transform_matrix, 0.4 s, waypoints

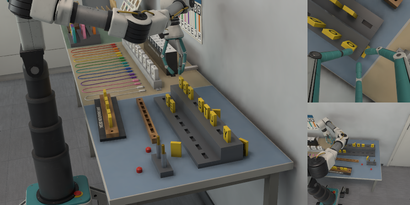R 602 -30 125, 1 -21 -98, -6 98 -21, 34, tips 0 -23 199, 20 12 199, -20 12 200. Base. Camera 103 -1774 813, 19 89 -42, 97 -24 -6
matrix: -0.998 -0.058 0.009 0.602 -0.058 0.976 -0.208 -0.030 0.003 -0.208 -0.978 0.125; gripper: 0.034; thumb: 0.000 -0.023 0.199; index: 0.020 0.012 0.199; middle: -0.020 0.012 0.200
base: 0.000 0.000 0.000

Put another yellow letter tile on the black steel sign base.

matrix: -0.999 -0.052 0.015 0.604 -0.054 0.977 -0.207 -0.029 -0.004 -0.208 -0.978 0.119; gripper: 0.033; index: 0.019 0.011 0.199
base: 0.001 0.000 0.000
